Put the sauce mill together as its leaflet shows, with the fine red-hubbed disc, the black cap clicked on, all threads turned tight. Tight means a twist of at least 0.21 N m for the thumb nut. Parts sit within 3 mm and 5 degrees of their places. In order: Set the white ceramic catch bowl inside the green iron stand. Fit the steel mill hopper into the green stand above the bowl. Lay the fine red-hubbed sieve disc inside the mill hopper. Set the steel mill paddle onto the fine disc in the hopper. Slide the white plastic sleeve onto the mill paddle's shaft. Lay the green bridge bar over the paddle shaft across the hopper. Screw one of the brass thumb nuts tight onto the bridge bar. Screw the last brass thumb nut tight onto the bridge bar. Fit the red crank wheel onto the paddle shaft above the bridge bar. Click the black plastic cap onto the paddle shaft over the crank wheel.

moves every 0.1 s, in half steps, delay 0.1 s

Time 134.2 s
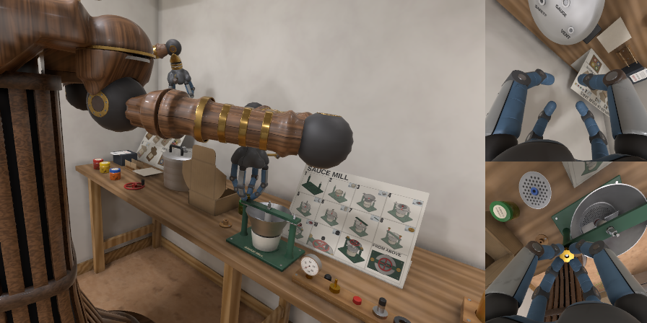C514 R512586479500600500458500409022t500481679i521500679m500522679r480501678e542517379 L417517640513594531437532429070t500545679i545500679m500456679r456500678e311485598

R500504496500544500500t500499500i500500501m500500501r500499500
R500504496500568500500i501500500m500501500r499500500
R501504497500586500500i499500500m500499500r501500500e500512500
R501504497500592500500i499500499m500499499
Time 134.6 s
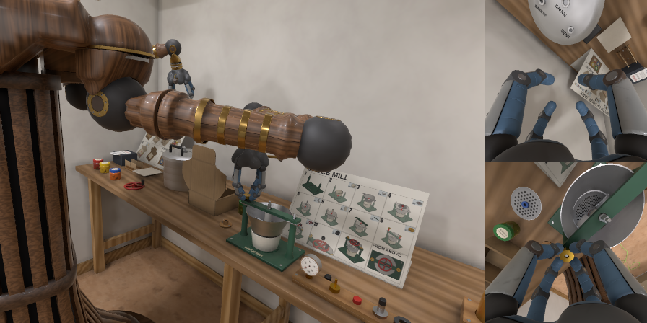C514 R512586479500600500426500433025t500479680i523500680m500524680r478501679e541519379 L417517640513594531437532429070t500545679i545500679m500456679r456500678e311485598

R498502496500592500500
R499500498500592500500t500502499i499501499e501510502
R499500498501592502500i498501499m499498499r502499499
R499500498500592500500
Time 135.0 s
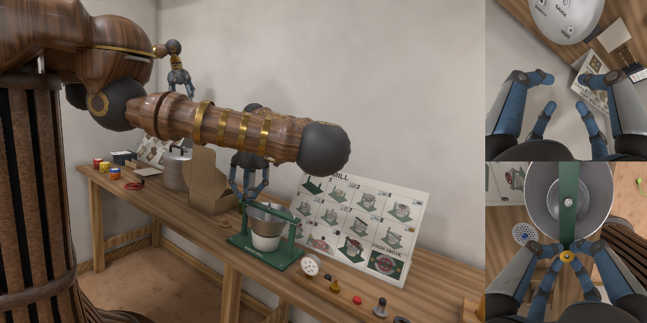C514 R512586479500600500400500497025t500479680i523500679m501524680r478501679e541521379 L417517640513594531437532429070t500545679i545500679m500456679r456500678e311485598

R499500498500592500500m498497499e500512504
R499500498500592500500t500503499i497502499r502499499
R499500498500592500500
R497500499500592500500i496502499m498497499e499516503
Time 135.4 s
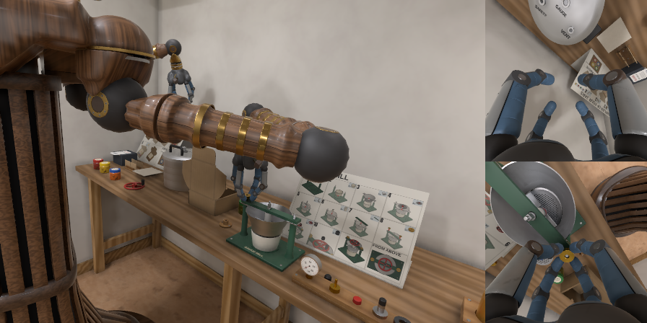C514 R512586478500600500423500563025t500479680i523500679m500524680r478501679e541524379 L417517640513594531437532429070t500545679i545500679m500456679r456500678e311485598

R497500499500592500500m498497499r503499499
R500500500500592500500t500504499
R500500500502592499500m499497499e498516501
R500500500502592499500i496502498r503500498
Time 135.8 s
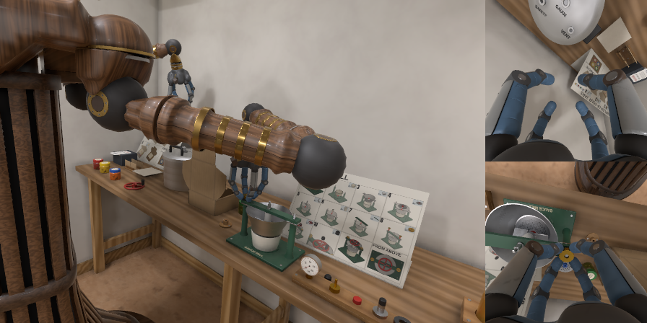C514 R512586478500600500483500598025t500479680i523500680m499523679r478500679e540528379 L417517640513594531437532429070t500545679i545500679m500456679r456500678e311485598

R500502500501592502500t500505498m499497499
R500502500501592502500i495502498e497518503
R500500500502592499500t500505497r504501498
R500500500502592499500t500506497m500497498
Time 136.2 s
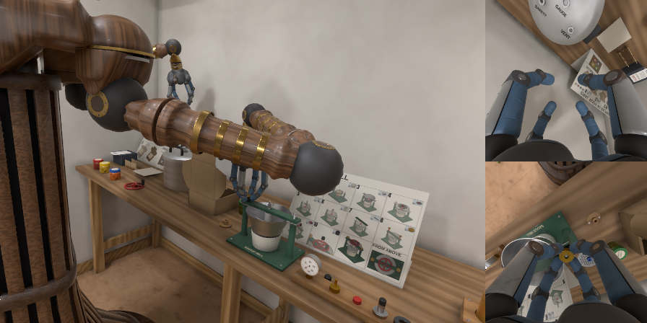C514 R512586478500600500551500586024t500479680i522500679m499523680r478500679e540531379 L417517640513594531437532429070t500545679i545500679m500456679r456500678e311485598

R502500499500592500500e497518503
R503500501500592500500t500506497i496502498r505501498
R503500501502592499500m500496499
R502500499502592499500m501496499e495520504
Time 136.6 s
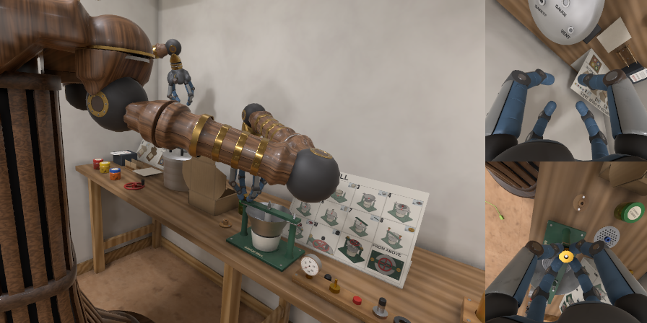C514 R512586478500600500595500532024t500479680i522501679m499523679r478500679e539535380 L417517640513594531437532429070t500545679i545500679m500456679r456500678e311485598

R502500499500592500500t500506497i496502498
R502500499500592500500t500506497r506501497
R504500498500594500500e494522505
R504500498502594499500t500506497i496501497m502495498
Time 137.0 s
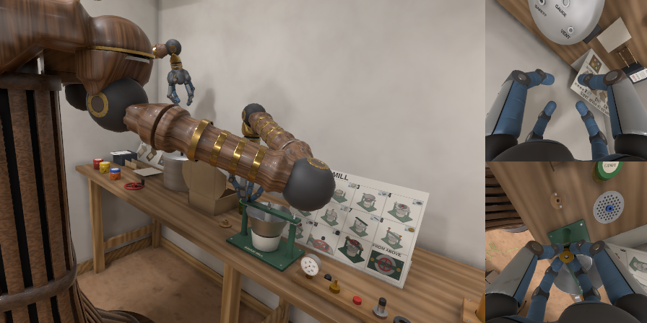C514 R512586479499600500593501462024t500480679i522501679m499523680r478501679e538541381 L417517640513594531437532429070t500545679i545500679m500456679r456500678e311485598

R504500498501580497500t500500497i502501498m502501498r501501498e499506503
R504500498499552498500t500492497i509501498m502508498r493500498e509474500
Rt500490497i511500498m502510497r491500498e514450496
R501498497500496500500t500490498i509499500m501509499r490499499e515440489
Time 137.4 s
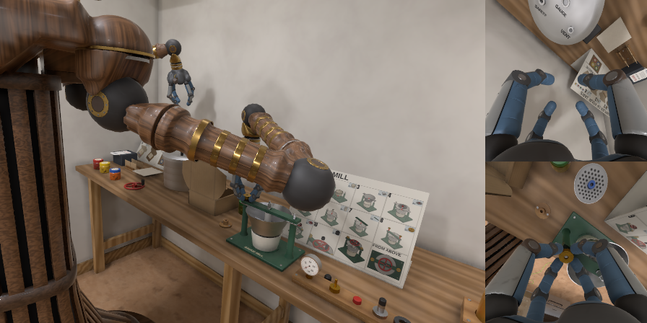C514 R512587479500600500563500422031t500476677i526502677m501527678r475501677e538541381 L417517640513594531437532429070t500545679i545500679m500456679r456500678e311485598

R498498496503466501500t500495501i504498502m499503501r494499501e509450491
R500498496503434501500t500498502m499500502r498499502
R500498496500414500500t500500503
R499498498500408500500e503480503
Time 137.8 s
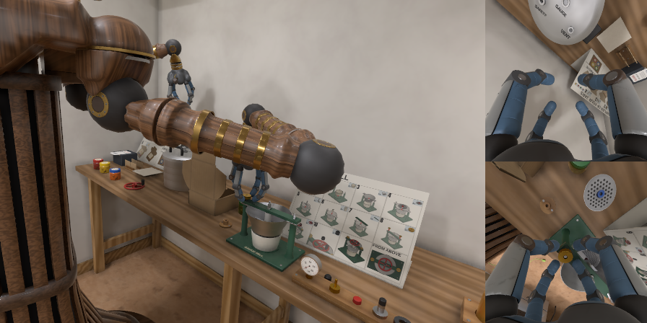C514 R512587479500600500586500449044t500468678i532500678m500532678r468500678e540531379 L417517640513594531437532429070t500545679i545500679m500456679r456500678e311485598

R499500498500406500500
R501500497500408500500i499500500
R498498496500408500500e504484498
R498498496500408500500
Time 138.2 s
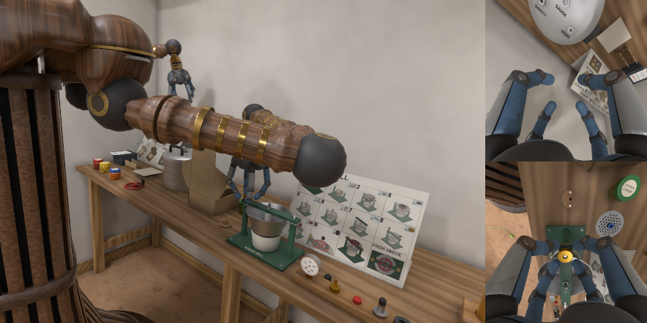C514 R512587479500600500598500518043t500469679i532500679m500532679r468500678e540527379 L417517640513594531437532429070t500545679i545500679m500456679r456500678e311485598

R499498498500408500500
R502498499500408500500e503488501
R501498497500408500500
R498500496500408500500e503482501
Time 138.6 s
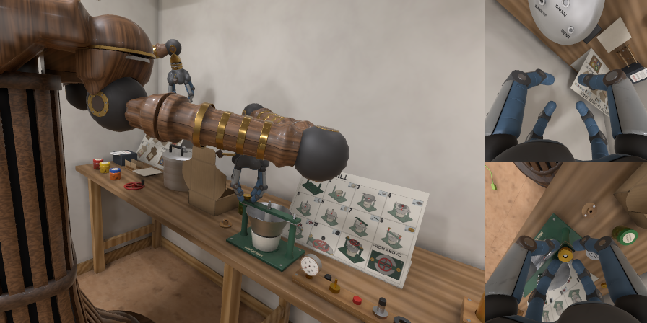C514 R512586479500600500563500578043t500469679i531500678m500532679r468500678e541524379 L417517640513594531437532429070t500545679i545500679m500456679r456500678e311485598

R498500496500408500500
R499498498500408500500
R499498498500408500500
R499500498500408500500e503486501
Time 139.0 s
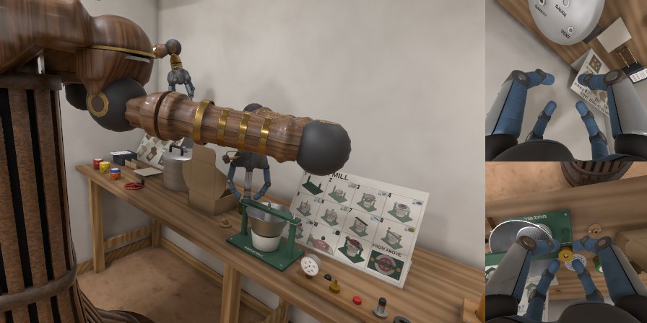C514 R512586479500600500496500600043t500469679i531500678m500532679r468500678e541521379 L417517640513594531437532429070t500545679i545500679m500456679r456500678e311485598

R501500497500408500500
R501498497502408499500
R499498498502408499500e501490497
R498498496500408500500
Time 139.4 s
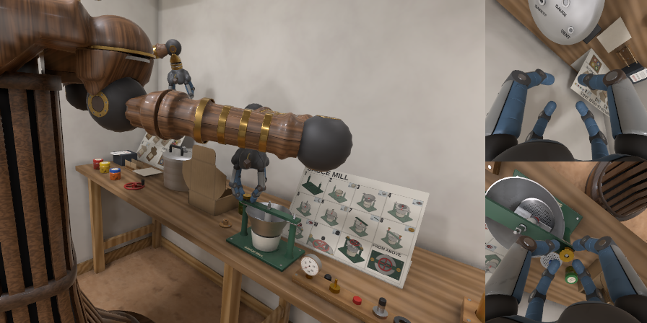C514 R512587479500600501432500573043t500469679i531500678m500532679r468500678e541518378 L417517640513594531437532429070t500545679i545500679m500456679r456500678e311485598

R498498496500408500500
R499500498500408500500e502490504
R501500497500408500500
R499498498500408500500
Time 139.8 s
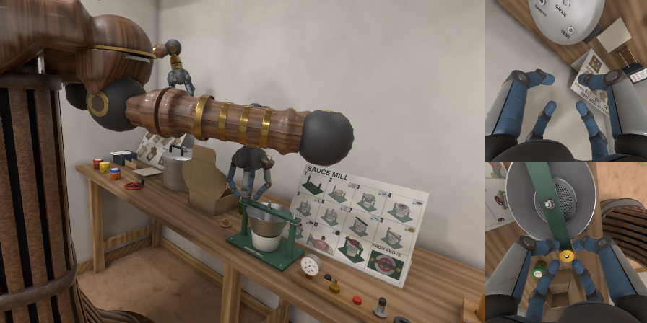C514 R512586479500600500401500510043t500469679i531500678m500532679r468500678e542516379 L417517640513594531437532429070t500545679i545500679m500456679r456500678e311485598

R498498496502408499500e500492500
R498498496502408499500
R500498496500408500500
R501500497500408500500e502488504
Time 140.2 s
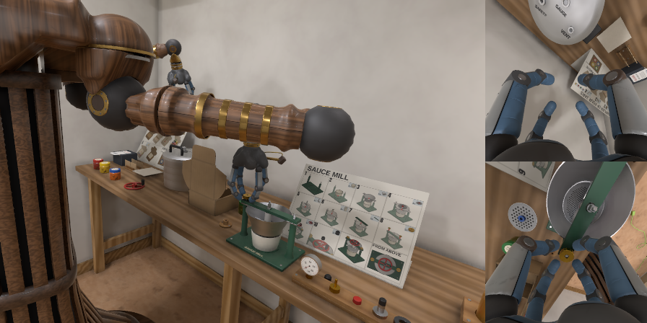C514 R512586479500600500418500443043t500469679i531500678m500532679r468500678e542514378 L417517640513594531437532429070t500545679i545500679m500456679r456500678e311485598

R499500498502408499500
R499498498502408499500
R501498497500408500500t500502500m500499500
R501498497500422500500t500507500i494500500m500494500r506500500e501492506
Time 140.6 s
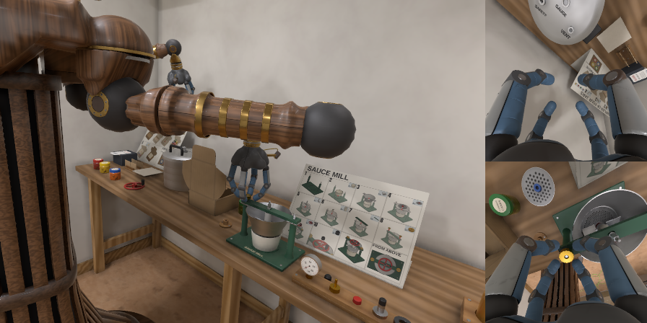C514 R512586479500600500476500403043t500469679i531500678m500532679r468500678e542512378 L417517640513594531437532429070t500545679i545500679m500456679r456500678e311485598

R499498498500442500500t500511500i489500500m500489500r511500500
R498498496502466499500t500506500
Rt500505500i495500500m500494500r505500500
R501500497500498500500t500502499i499500499m500498499r501500499
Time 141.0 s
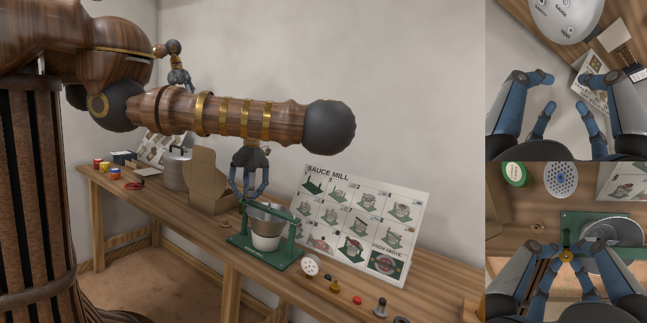C514 R512586479500600501513500401026t500478679i522500679m500523679r477500679e542511379 L417517640513594531437532429070t500545679i545500679m500456679r456500678e311485598

Rt500506497i494500496m500493496r506500496
R499500498500502500500t500509495i489500494m500487493r512500494
R499498498500518500500t500510495i488500493m500485492r514500493
R499498498500538500500i488500494
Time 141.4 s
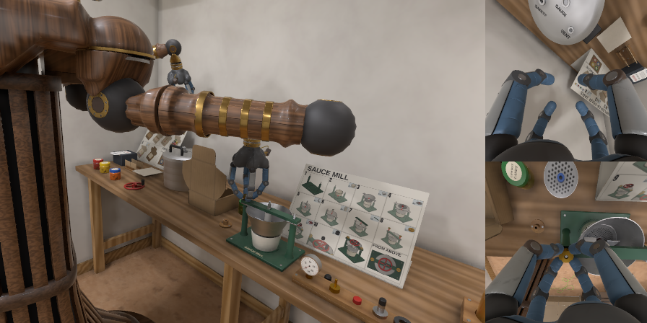C514 R512586479500600500508500400023t500480678i521500677m501522679r478500678e542511379 L417517640513594531437532429070t500545679i545500679m500456679r456500678e311485598

R501498497500560500500t500507497i491501496m499488494r510500495e501500502
R501498497502580499500t500508496i490501495m499487493r511500494
R499498498502590499500t500509495i487501494m499485492r513500493
R499498498500592500500t500511494i486501492m499483490r515499492
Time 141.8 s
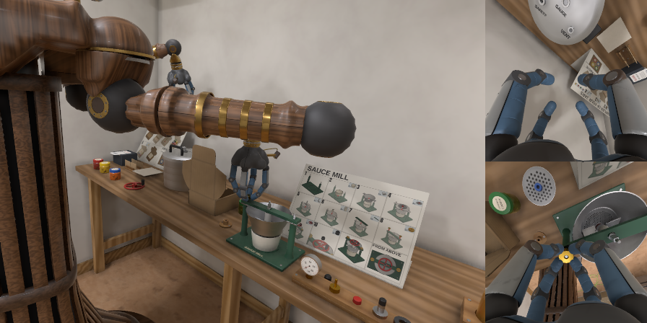C514 R512586479500600500461501408023t500480678i521500678m501522679r478500678e542512379 L417517640513594531437532429070t500545679i545500679m500456679r456500678e311485597

R499498498500592500500e501504506
R499498498500592500500
R499498498500592500500
R499498498501592502500e500506500
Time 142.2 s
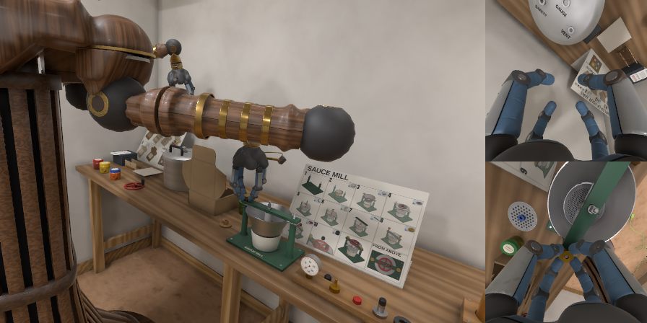C514 R512587478500600500410500455022t500480678i521500677m501522678r479500678e542514379 L417517640513594531437532429070t500545679i545500679m500456679r456500678e311485598

R499498498501592502500
R499498498500592500500
R498498501500592500500
R498498501500592500500e501510506
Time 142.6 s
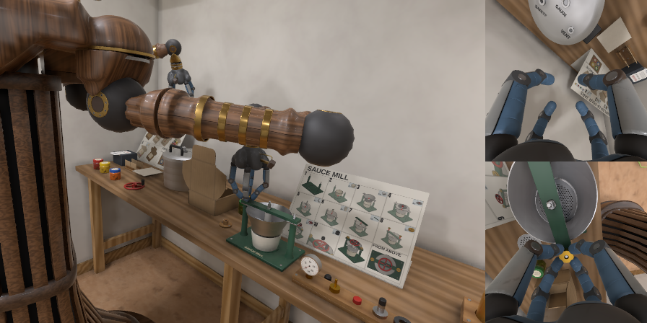C514 R512587478500600500403500525022t500480678i521500677m501522678r479500678e542516378 L417517640513594531437532429070t500545679i545500679m500456679r456500678e311485598

R500498500500592500500i485502492m497483491
R500498500500590500500e501508502
R500498500500590500500
R500498500500592500500
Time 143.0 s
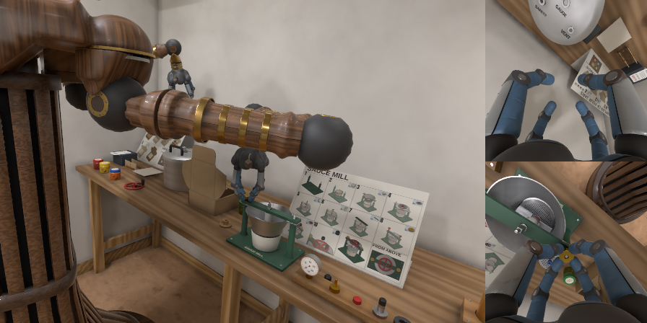C514 R512587478500600500442500582022t500480678i521500677m501522678r479500677e542518378 L417517640513594531437532429070t500545679i545500679m500456679r456500678e311485598

R501498502502592499500e500508504
R501498502502592499500
R500498500502592499500
R502498499503592501500e497512499
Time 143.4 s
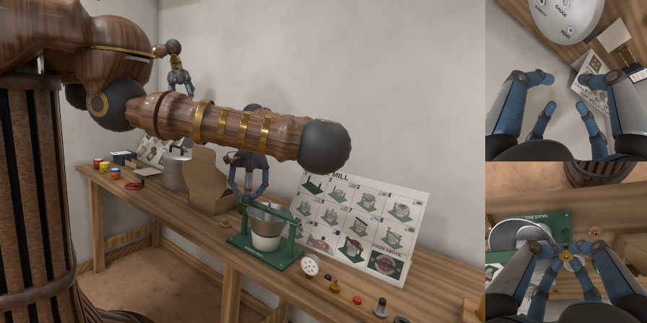C514 R512587478500600500509500600022t500480678i521499677m501521678r479500677e541520379 L417517640513594531437532429070t500545679i545500679m500456679r456500678e311485598

R502498499501592502500
R502498499500592500500i485503493m497484492r514500493
R503498501500592500500e500512504
R502498499502592499500
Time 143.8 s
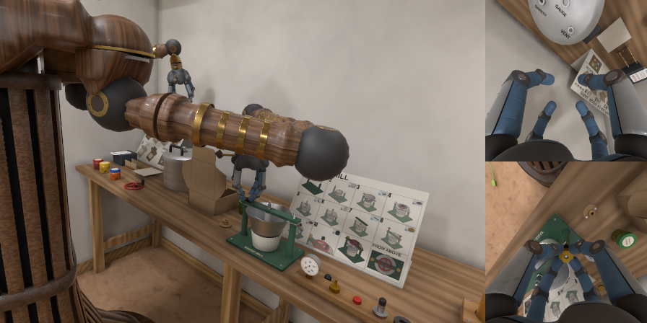C514 R512587478500600500572500569022t500480678i521499678m500521678r479499678e541523379 L417517640513594531437532429070t500545679i545500679m500456679r456500678e311485598

R502498499502592499500
R502498499500592500500e499514503
R502498499500592500500
R501498497500592500500
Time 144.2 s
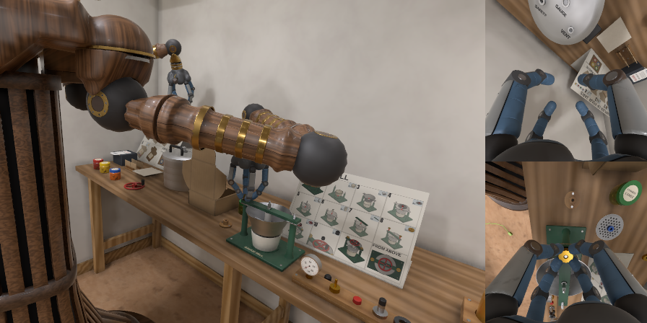C514 R512587479500600500600500506022t500479679i520500678m499521678r478499678e541526379 L417517640513594531437532429070t500545679i545500679m500456679r456500678e311485598

R501498497500592500500e498516501
R501498497499592498500
R501498497499588498500t500509495i489502494m499488493r512501493e500512504
R501498497502566499500t500504498i496501498m500495498r505500498
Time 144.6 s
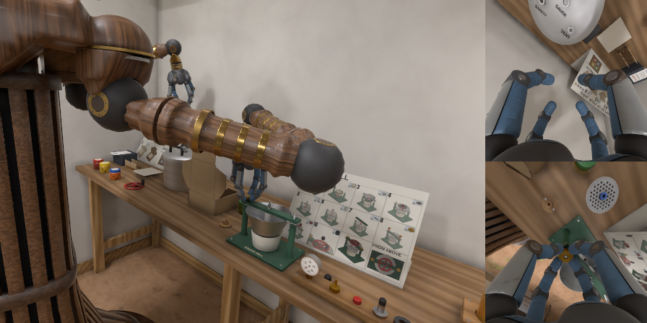C514 R512587479500600500580500439022t500480678i520500678m499522678r478499678e540530379 L417517640513594531437532429070t500545679i545500679m500456679r456500678e311485598

R501498497502538499500t500499500i501500500m500501500r499500500
R501498497500510500500t500498500m500501500
R499500498500484500500t500498500i502500500m500502500r499500500
R499500498500452500500t500498500i502500500r498500500e503488501
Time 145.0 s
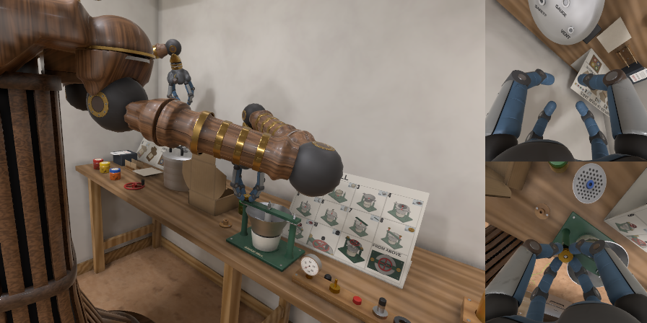C514 R512587479500600500564500423026t500477679i521500678m499523679r476499679e540532379 L417517640513594531437532429070t500545679i545500679m500456679r456500678e311485598

R498500496500422500500t500495500i506500500m500505500r495500500
R500498496500410500500t500492500i508500501m501508500r491501500
R500498496500408500500m501506500e504482498
R499500498500408500500i505500501r497501500
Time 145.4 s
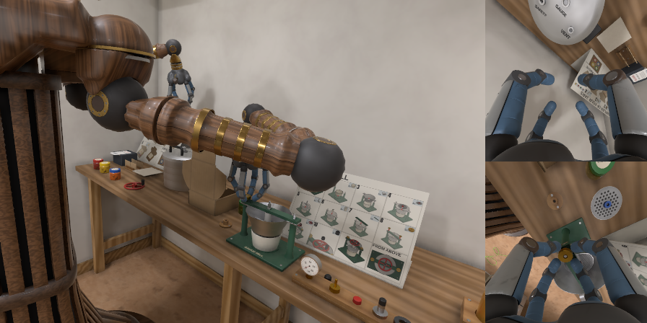C514 R512587479500600500596500472038t500471679i528500678m500529679r470499679e540529379 L417517640513594531437532429070t500545679i545500679m500456679r456500678e311485598

R499500498500408500500
R499498498500408500500e504484498
R499498498500408500500
R499498498500408500500e504484498
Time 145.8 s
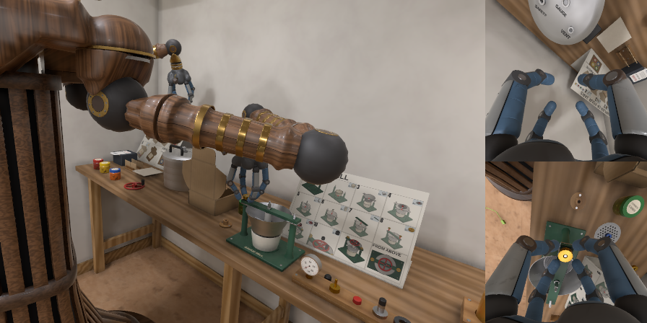C514 R512587479500600500591500541042t500469679i531500679m500531679r468500679e541525379 L417517640513594531437532429070t500545679i545500679m500456679r456500678e311485598

R501500497500408500500
R500500496500408500500
R498500496500408500500e502490499
R499498498500408500500
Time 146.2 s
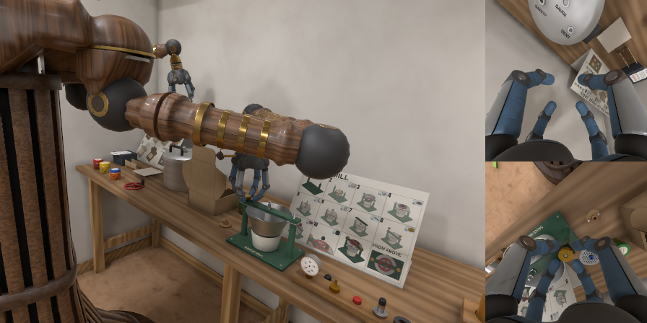C514 R512587479500600500542500591042t500469679i531500679m500531679r468500679e541523379 L417517640513594531437532429070t500545679i545500679m500456679r456500678e311485598

R499498498500408500500e503486501
R499498498500408500500
R498498496500408500500e502488504
R499500498500408500500
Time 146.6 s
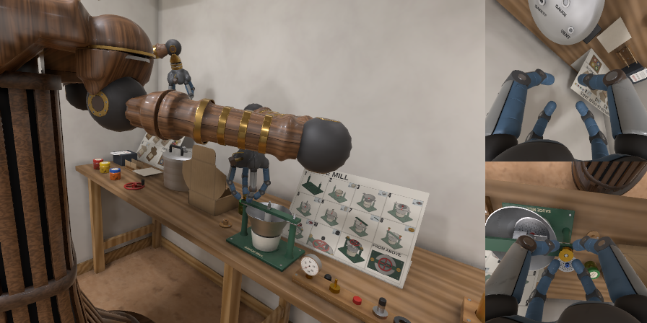C514 R512587479500600500472500596042t500469679i531500679m500531679r468500679e541519379 L417517640513594531437532429070t500545679i545500679m500456679r456500678e311485598

R501500497502408499500e500490500
R501498497502408499500
R500498496500408500500
R498500496500408500500e501490506
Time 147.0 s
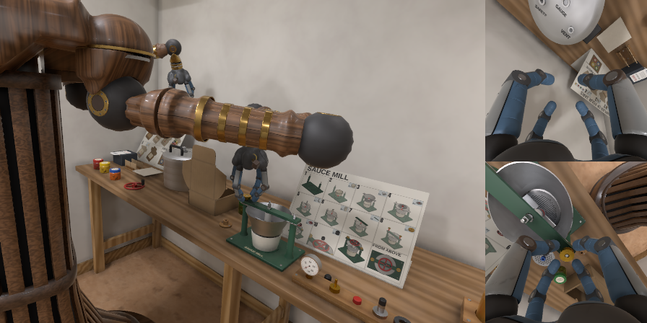C514 R512587479500600500416500554042t500469679i531500679m500531679r468500679e542517378 L417517640513594531437532429070t500545679i545500679m500456679r456500678e311485598

R499500498500408500500
R499498498500408500500
R499498498502408499500e501488502
R498498496502408499500
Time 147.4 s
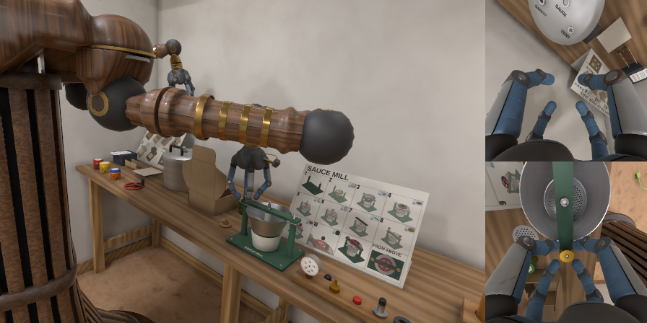C514 R512587479500600500401500486042t500469679i531500679m500531679r468500679e542515379 L417517640513594531437532429070t500545679i545500679m500456679r456500678e311485598

R500498496500408500500
R501498497500408500500e501494502
R499500498500408500500
R499500498502408499500e500494500
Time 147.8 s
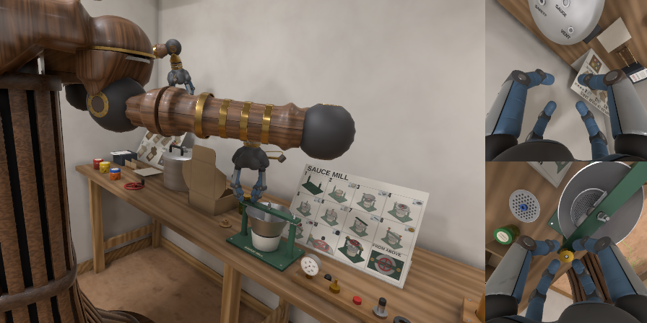C514 R512586479500600500435500424042t500469679i531500679m500531679r468500679e542513379 L417517640513594531437532429070t500545679i545500679m500456679r456500678e311485598

R499500498502408499500
R500498496500412500500t500503500i496500500m500497500r503500500
R498498496500430500500t500509500i490500500m500491500r508500500e501492506
R499498498500450500500t500502499i497500499m500498499r501500499
